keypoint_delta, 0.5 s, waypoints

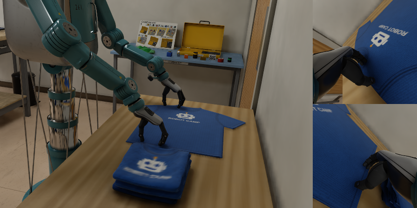R 16 519 1035, 1 100 0, 97 -1 -23, 57, tips 15 11 125, 21 83 125, 4 83 125. L 115 519 1452, 1 100 0, -97 1 23, 56, tips 15 -11 124, 21 -82 126, 4 -82 125. Base. Camera 535, 2 34 94, 100 -7 0

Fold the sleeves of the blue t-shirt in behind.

R500503500515501496484501504t501514498i500492500m500496499 L500503500510500499486501504t501487499i500508498m500504499
